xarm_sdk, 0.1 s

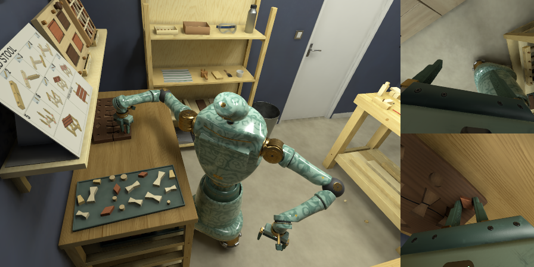R 187 -640 905, 0 0 -100, -8 100 0, 28. L 348 382 701, 0 0 -100, 0 -100 0, 110. Base. Camera 1039 207 1869, -71 -28 -64, -43 90 8
right.set_servo_cartesian([187.1, -640.3, 904.9, -179.9, 0.3, -175.3])
right.set_gripper_position(219)
left.set_servo_cartesian([347.7, 382.5, 701.3, -180.0, 0.1, 0.1])
left.set_gripper_position(850)
base.move(0.0, 0.0, 0.0)

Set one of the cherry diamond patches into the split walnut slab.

right.set_servo_cartesian([186.4, -639.7, 905.0, -179.9, 0.3, -175.3])
right.set_gripper_position(272)
left.set_servo_cartesian([347.8, 382.8, 701.1, -180.0, 0.0, 0.1])
base.move(-0.1, 0.1, 0.0)
